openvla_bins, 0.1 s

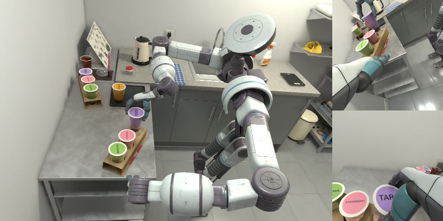R -169 24 1322, -33 86 39, -91 -40 14, 78, tips 21 9 153, 30 109 154, 6 105 154. L -131 410 1040, -10 85 53, 31 53 -79, 35, tips 73 -128 92, 37 -177 120, 6 -190 126. Base. Camera 1978, 14 -76 -63

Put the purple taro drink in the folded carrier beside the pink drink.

128 128 128 128 128 128 134 128 128 128 128 128 128 128 128 128 128 128 128 128 128 128 76 128 128 128 128 128 128 128 128 128 128 128 128
